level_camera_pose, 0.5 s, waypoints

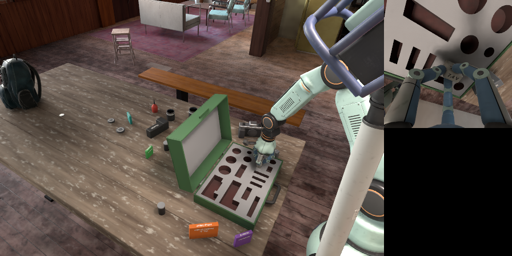R 332 833 851, -3 100 7, 52 -4 85, 16, tips 0 -13 145, 15 9 146, -15 9 146. Base. Camera 921, 1 60 80, 100 -1 0
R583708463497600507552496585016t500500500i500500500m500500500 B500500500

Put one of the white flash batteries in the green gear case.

R583711463497600507552496585002t500507497i486494493m516495492
